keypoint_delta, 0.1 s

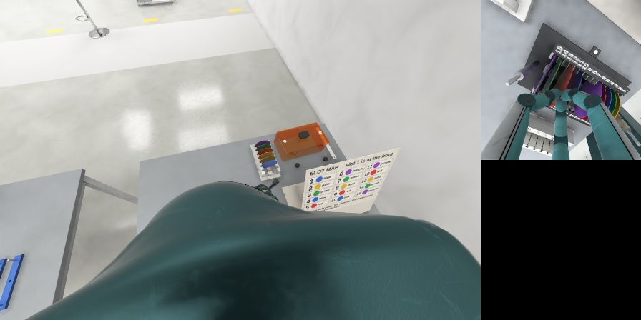R 93 800 174, -1 100 1, 25 1 -97, 0, tips 0 -10 152, 6 4 152, -6 3 153. Base. Camera 1720, 0 89 46, 100 0 0

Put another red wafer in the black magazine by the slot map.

R500508501500500500500500500t500513493i486491490m513491492 B500500500
